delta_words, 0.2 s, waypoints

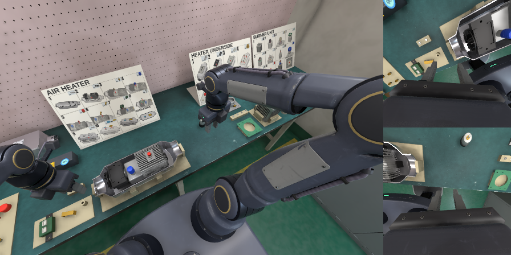R 79 479 358, 0 100 0, 78 0 62, 30. L -386 516 130, 1 100 0, 100 -1 -2, 51. Base. Head -29 53. Camera 672, 0 80 60, 100 0 0

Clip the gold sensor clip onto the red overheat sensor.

R right 0 L left 42 down 15 near 28 ccw 5 B500500500
